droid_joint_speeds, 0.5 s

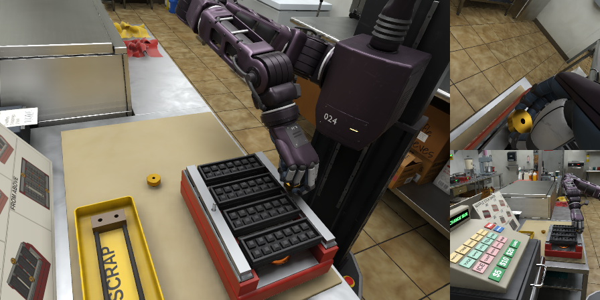R joints 116 34 -107 120 110 -42 -4, 385 33 114, 0 -1 -100, 11 99 -1, 21, tips 11 23 104, 20 57 105, 5 57 105, -8 33 55, -18 33 49. Torso joints 537. Base. Camera 797 207 484, -62 -51 -60, -70 71 11

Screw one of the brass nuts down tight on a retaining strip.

[0.36, -0.33, -0.16, 0.38, -1.17, -0.50, 2.82, 0.97, 0.001, -0.003, 0.003, 0.000, -0.002, 0.000, 0.000, 0.005, 0.005, 0.001, 0.000, -0.005, 0.001, 0.000, -0.005, -0.002, 0.000, 0.000, 0.000]
